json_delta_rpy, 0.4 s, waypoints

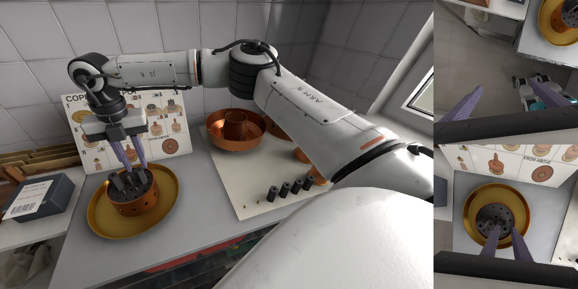R 544 -86 1011, 0 -1 -100, -35 -94 0, 31. L 331 290 1129, 0 0 -100, 0 -100 0, 128. Base. Head -40 40. Camera 136 -54 1368, 59 -49 -64, -64 -77 0

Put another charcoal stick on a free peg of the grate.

{"right": {"position": {"x": -19.1, "y": -23.1, "z": 40.0}, "rotation": {"roll": 0.4, "pitch": 0.1, "yaw": 0.0}, "grip": 0.29}, "left": {"position": {"x": -0.2, "y": -0.1, "z": 0.2}}}
